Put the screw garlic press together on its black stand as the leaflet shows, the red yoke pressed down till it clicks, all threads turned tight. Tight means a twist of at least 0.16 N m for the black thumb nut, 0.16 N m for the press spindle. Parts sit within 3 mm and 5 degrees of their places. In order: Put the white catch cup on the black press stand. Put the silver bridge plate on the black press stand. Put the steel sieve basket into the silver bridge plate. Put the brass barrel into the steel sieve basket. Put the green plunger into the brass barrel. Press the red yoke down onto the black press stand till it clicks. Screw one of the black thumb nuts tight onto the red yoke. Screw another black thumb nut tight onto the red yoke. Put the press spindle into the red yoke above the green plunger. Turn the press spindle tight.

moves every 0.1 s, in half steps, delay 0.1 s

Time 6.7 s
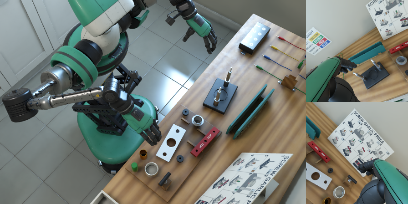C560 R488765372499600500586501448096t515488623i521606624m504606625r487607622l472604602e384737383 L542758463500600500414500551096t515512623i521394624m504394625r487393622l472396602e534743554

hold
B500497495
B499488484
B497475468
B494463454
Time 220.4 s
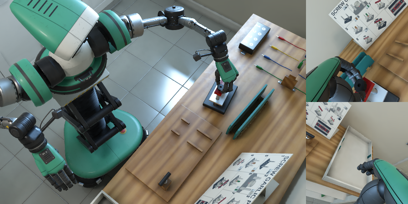C560 R420765335499600500565501424096t515488623i521606624m504606625r487607622l472604602e325737378 L569794435502600499449502586021t515474624i524437625m507439625r490458556l478458551e521782524

L502504499
hold
hold
L503502496
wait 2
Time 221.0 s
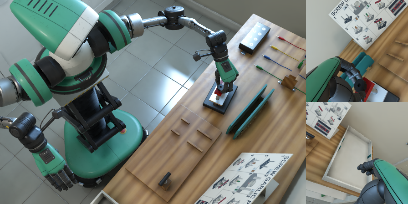C560 R420765335499600500565501424096t515488623i521606624m504606625r487607622l472604602e325737378 L569794435502600499449502586021t515474624i524437625m507439625r490458556l478458551e521782524

hold
L502500499t500493499i499504499m500501500
L503498501501500502500t500499500i500501500m500501500
L519500517t500501500i500499500m500499500
L530500535t500501500i500498500m500498500
L508500530t500502500i500498500m500497500
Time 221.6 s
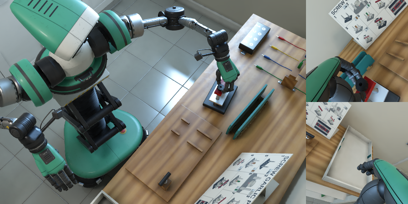C560 R420765335499600500565501424096t515488623i521606624m504606625r487607622l472604602e325737378 L572795438501600500449501586024t515475624i524434626m507438625r490458556l478458551e521781525

L472498507t500503500m500497500
L454498473t500501500i500500499
L454500449t500499500
L477500447i500508498
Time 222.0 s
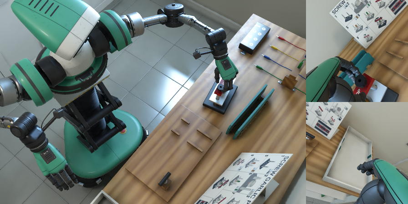C560 R421765335499600500565501424096t515488623i521606624m504606625r487607622l472604602e325737378 L567795435501600499449501586030t515477624i524432625m507432626r490458556l478458551e521781525

L508498461
L539498497i500498501m500498500r500502502l500501501
L551500529i500497501m500497500
L543502553t494495499m500497500r500501502l500501501
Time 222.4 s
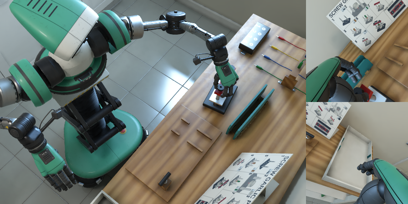C560 R420765335500600500565501424096t515488623i521606624m504606625r487607622l472604602e325737378 L570794432501600500449500586036t524484625i524432625m507433625r490459558l478459552e523784519

L524502555t490491499l500500501
L489502532t494492499r500500502l501500502
L460498504t499498500r500501503l501501504
L449498471t501500500r500502503l500500503
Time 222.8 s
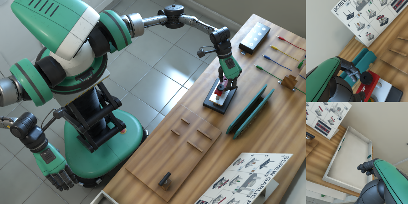C560 R421765335499600500565501424096t515488623i521606624m504606625r487607622l472604602e325737378 L571795439502600499449501586030t513474624i523428626m507431625r490460560l478460554e520780527

L456498450r500500502l500500503
L482500449t501501500i500506499r500500502l500500502
L513498463m500501500
L539500497i500500499r500500502l500500501
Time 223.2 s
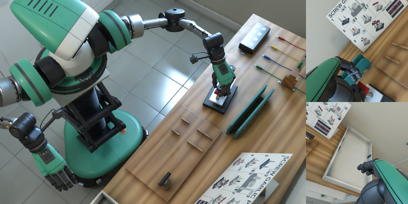C560 R420765335499600500565501424096t515488623i521606624m504606625r487607622l472604602e325737378 L567795430501600500449501586031t516477625i524431625m507431625r490460563l478460557e523784520

L551500529i500499500r500500502
L542502551t494494499i500499500l501500501
L524502555t490490499r500499501
L490502534t494491499
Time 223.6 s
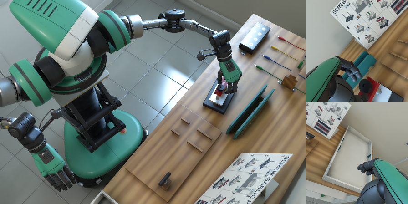C560 R420765335499600500565501424096t515488623i521606624m504606625r487607622l472604602e325737378 L574795438501600500449501586031t515476624i524431625m507431625r490460565l479460558e521782523

L461498506t499498500r500500501l500501501
L449498471t501501500r500500501
L456498450
L484500448i500506499
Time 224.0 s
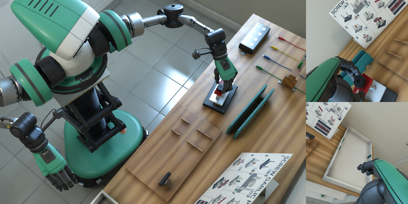C560 R420765335499600500565501424096t515488623i521606624m504606625r487607622l472604602e325737378 L566795435501600499449501586031t514475624i524429625m507429626r490460566l479461559e521782525

L513500463i500502500
L539500497
L550500530t499498500
L544500550t494494499e490482536
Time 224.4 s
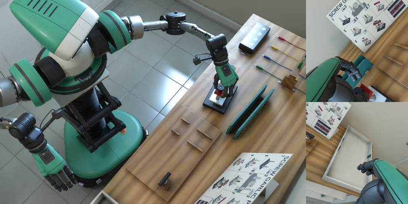C560 R420765335500600500565501424096t515488623i521606624m504606625r487607622l472604602e325737378 L570794432501600500449500586038t523484625i524431625m507430626r490460566l478461559e523784519

L527502556t490490499
L490502534t494491499
L461500506t499499500i500499500
L449498471t501501500
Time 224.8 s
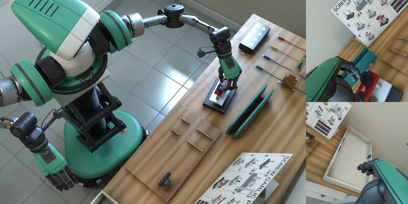C560 R421765335499600500565501424096t515488623i521606624m504606625r487607622l472604602e325737378 L571795439502600499449501586029t513473624i523428626m507430626r490460566l478461559e520780527

L456498450t502502500
L482498449i500506499
L513500463
L540500496i500501500
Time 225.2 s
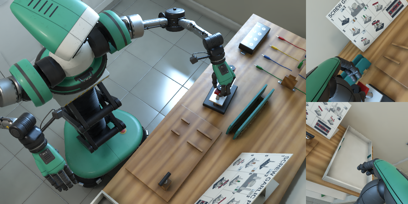C560 R420765335499600500565501424096t515488623i521606624m504606625r487607622l472604602e325737378 L567795430501600500449501586032t516478625i523431625m507430626r490460566l478461559e523784520

L550502527
L543502553t494494499
L525504557t490490499
L490502534t494491499
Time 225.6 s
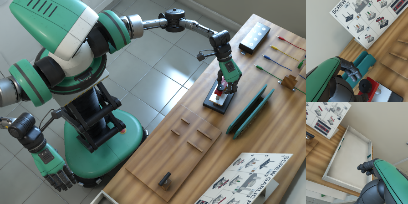C560 R420765335499600500565501424096t515488623i521606624m504606625r487607622l472604602e325737378 L574795438501600500449501586031t515476624i524431625m507430626r490460566l478461559e521782524

L460500504t499498500
L450496470t501501500
L456498450
L483498450i500506499
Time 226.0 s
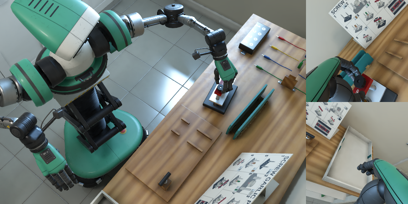C560 R420765335499600500565501424096t515488623i521606624m504606625r487607622l472604602e325737378 L566795434501600500449501586030t515475624i524430626m507429626r490460566l478461559e521782525

L514500464i500501500
L540500496
L550500527
L542502551t494494499
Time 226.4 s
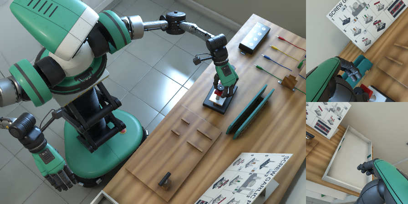C560 R420765335500600500565501424096t515488623i521606624m504606625r487607622l472604602e325737378 L570795432501600500449500586039t524484625i524431625m507430626r490460566l478461559e523784519

L525502557t490489499
L490504534t494491499
L461500506t499498500
L449498471t501501500
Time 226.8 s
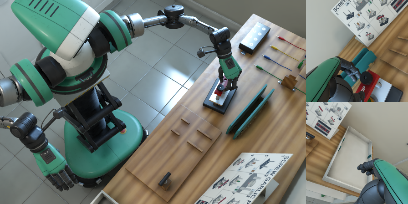C560 R421765335499600500565501424096t515488623i521606624m504606625r487607622l472604602e325737378 L571795439502600499449501586029t513473624i523428626m507430626r490460566l478461559e520781527

L456498450t502502500
L482498449i500507499
L513500463i500502499
L540500496
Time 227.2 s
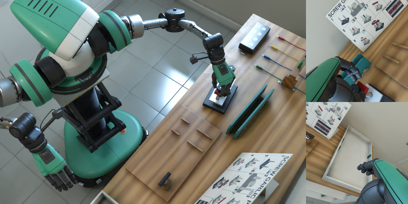C560 R420765335499600500565501424096t515488623i521606624m504606625r487607622l472604602e325737378 L567795430501600500449501586031t516477624i523432625m507430626r490460566l478461559e522785520

L550500527i500499500
L542502551t493495500
L525502557t490490499
L490502536t494491499
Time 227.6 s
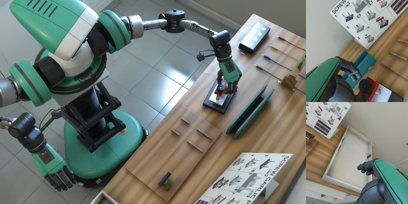C560 R420765335499600500565501424096t515488623i521606624m504606625r487607622l472604602e325737378 L574795438501600500449501586031t515477625i523431625m507430626r490460566l478461559e521783523

L461498506t499498499
L450498470t501501500
L455498448
L482500449i501506499
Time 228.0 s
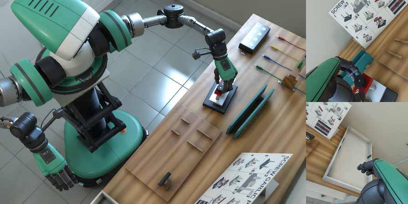C560 R420765335499600500565501424096t515488623i521606624m504606625r487607622l472604602e325737378 L567795435501600500449501586031t514475624i523429625m507429626r490460566l478461559e521783524

L511500464
L540500496e506502480
L551500522
L542500529t494493499i499500500
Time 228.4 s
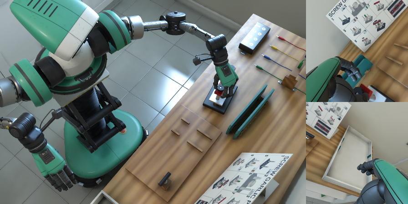C560 R420765335500600500565500424096t515488623i521606624m504606625r487607622l472604602e325737378 L570795432501600500449501586039t523484625i524431625m507430626r490460566l478461559e523784519

Lt490489499
Lt493487498
Lt497490498
Lt499494499
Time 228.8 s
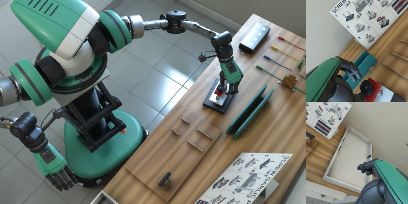C560 R421765335499600500565501424096t515488623i521606624m504606625r487607622l472604602e325737378 L574795434501600500449501586028t512474624i523431625m507430626r490460566l478461559e523784520

Lt501496499
L500498504t503497500
L502500523t504498500
L498500538t504499500
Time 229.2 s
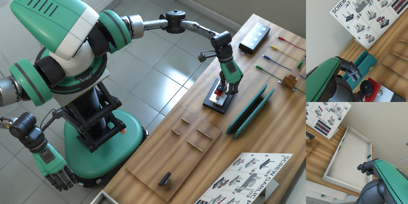C560 R420765335499600500565501424096t515488623i521606624m504606625r487607622l472604602e325737378 L574795435501600500449501586025t513471624i523431625m507430626r490460566l478461559e522783521

L480498532t502502501
L459498506t501504501
L451500472
L458500449t500503500i501504500
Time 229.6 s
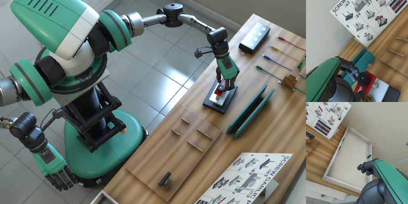C560 R421765335499600500565501424096t515488623i521606624m504606625r487607622l472604602e325737378 L569795438502600499449501586031t515474625i523425626m507430626r490460566l478461559e520781527

L484500448i501507500
L511498464i500502500
L539500497
L550500527i500499500
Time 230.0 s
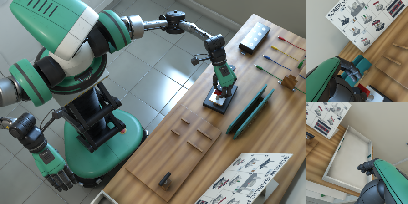C560 R420765335499600500565501424096t515488623i521606624m504606625r487607622l472604602e325737378 L568795430501600500449501586035t520482625i524432625m507430626r490460566l478461559e523785519

L544502550t495493499
L525502557t491489499
L490502534t495491499
L460498504t499498500
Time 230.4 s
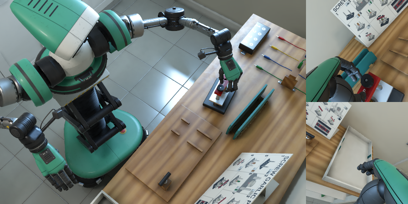C560 R421765335499600500565501424096t515488623i521606624m504606625r487607622l472604602e325737378 L573796440501600500449501586029t514474624i524431626m507430626r490460566l478461559e520782526

L449498471t501501500
L456498450
L485500450i500506499
L513498463t500501500i500502499
